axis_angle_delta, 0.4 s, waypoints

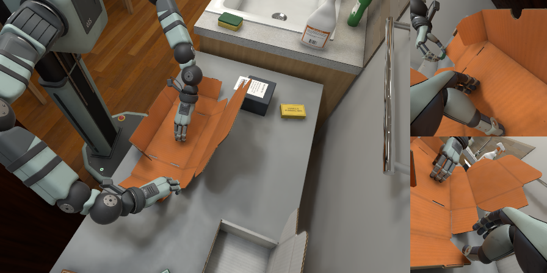R 449 -479 67, 22 21 -95, 72 62 30, 31, tips 12 18 104, 18 61 106, 3 61 105, -11 62 102. L 445 -218 15, 0 -1 -100, 16 99 -1, 79, tips 13 7 104, 18 -85 105, 4 -85 105, -10 -85 103. Base. Camera 593 -722 773, -7 53 -84, 99 13 0

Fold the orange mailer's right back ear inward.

right position: 4.5 -1.8 -0.5; rotation: -0.25 -0.97 -0.04 0.3; gripper: 3.1; thumb: 0.0 0.0 0.0; index: 0.0 0.1 0.0; middle: 0.0 0.0 0.0; ring: 0.1 0.0 0.0
left position: -0.1 0.1 -1.2; rotation: 0.99 0.09 0.11 2.5; gripper: 8.0; thumb: 0.0 0.0 0.0; index: 0.0 0.0 0.0; middle: -0.4 -1.1 -0.1; ring: 0.0 0.0 0.0
base: 0.0 0.0 0.0
